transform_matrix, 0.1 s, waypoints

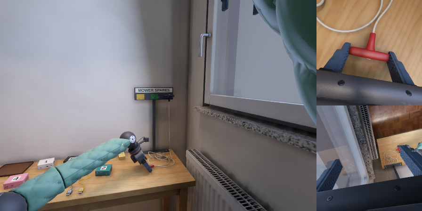R 617 -409 1532, 0 0 -100, 0 100 0, 110. L 976 -152 816, 9 -52 -85, -98 -17 0, 69. Camera 153 -22 1285, 96 -23 -14, -23 -97 0
right matrix: -1.000 0.001 -0.002 0.617 0.001 1.000 0.000 -0.409 0.002 0.000 -1.000 1.532; gripper: 0.110
left matrix: 0.148 -0.985 0.090 0.976 -0.836 -0.174 -0.521 -0.152 0.529 0.002 -0.849 0.816; gripper: 0.069

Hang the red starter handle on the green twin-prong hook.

right matrix: -1.000 0.001 -0.001 0.618 0.001 1.000 -0.001 -0.409 0.001 -0.001 -1.000 1.532
left matrix: 0.054 -0.990 0.132 0.980 -0.866 -0.113 -0.486 -0.156 0.496 -0.088 -0.864 0.865; gripper: 0.059
